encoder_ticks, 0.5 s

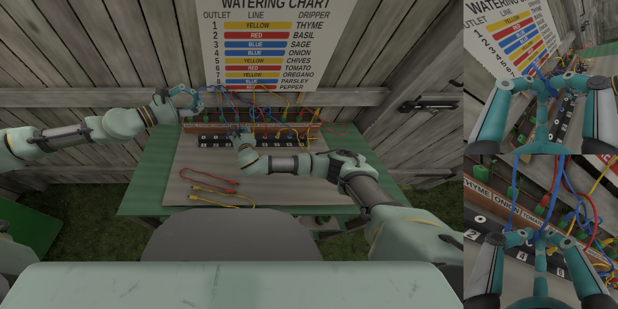R joints 59 23 -93 104 13 -95 -147, 618 -47 122, 95 5 -30, 6 -100 0, 5, tips 0 -21 145, 5 2 146, -4 2 146. L joints 81 60 -95 120 -41 -12 -140, 553 110 336, 61 -79 -5, -79 -61 5, 7, tips 0 24 131, 5 1 132, -5 1 132. Torso joints 425. Base. Head 0 53. Camera 100 2 632, 60 0 -80, 0 -100 0
2715,2307,987,3233,2196,967,377,5,0,-21,145,5,2,146,-4,2,146,2972,2735,972,3415,1579,1915,459,7,0,24,131,5,1,132,-5,1,132,425,0,0,2048,2047,2648

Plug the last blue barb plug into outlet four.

2705,2267,973,3095,2161,1018,402,45,0,11,123,-35,-20,100,36,-20,99,2936,2602,911,3335,1787,1543,379,22,0,12,124,-20,11,105,20,11,106,426,0,0,2048,2048,2648
